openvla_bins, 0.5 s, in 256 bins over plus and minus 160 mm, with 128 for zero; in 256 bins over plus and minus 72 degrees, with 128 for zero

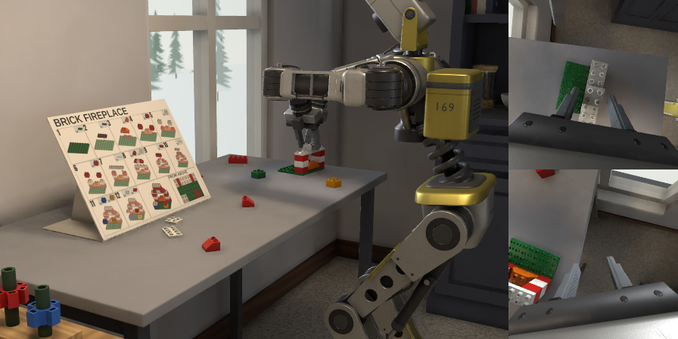R 183 -103 2305, -23 95 23, 6 -22 97, 50. L 175 -80 2121, 22 84 50, 79 14 -59, 50. Base. Camera 479, 0 -98 -22

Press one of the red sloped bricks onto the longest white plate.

128 128 128 128 128 128 115 116 103 107 128 128 128 117 128 128 128
